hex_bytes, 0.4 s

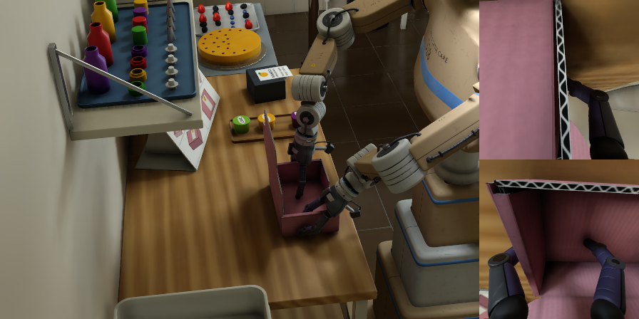R 89 1219 1547, -19 98 -3, 11 -1 -99, 80, tips 0 -48 146, 0 49 147. L 93 1214 1353, -71 69 -8, 11 -1 -99, 6, tips 0 12 145, 0 -11 145. Base. Camera 1237, -3 59 81, 100 6 0

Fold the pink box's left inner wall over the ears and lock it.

8008008008008008007AD8008008008008008008168018147FE7367F3FFF8007D97EC8008547D1800800800
